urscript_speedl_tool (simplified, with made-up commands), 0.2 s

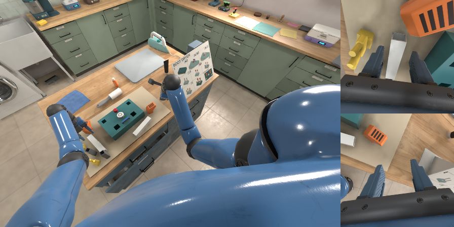R -44 604 513, -23 87 44, 15 -42 90, 52. L -518 751 311, 19 97 -16, 64 0 77, 51. Base. Camera 1710, 0 85 53, 100 0 0

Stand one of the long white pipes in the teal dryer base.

right: speedl(in_tool([0.000, 0.000, 0.000, 0.00, 0.00, 0.00]), a=5)
right: rq_move(115)
left: speedl(in_tool([0.015, -0.003, 0.074, 0.00, 0.00, 0.00]), a=5)
left: rq_move(116)
set_base([0.000, 0.000, 0.00])
